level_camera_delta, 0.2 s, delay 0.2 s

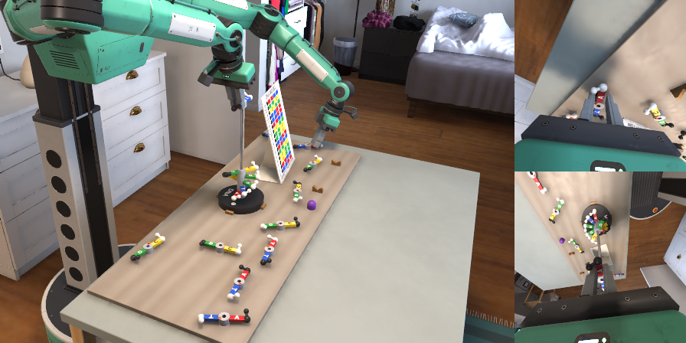R -39 442 1186, 16 93 34, -91 0 42, 11. L 232 735 1588, -37 93 -4, 12 0 -99, 21. Base. Camera 770, 1 48 88, 100 -3 0

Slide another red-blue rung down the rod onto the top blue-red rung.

R500556499500500499489 L500507500500500500479 B500500500
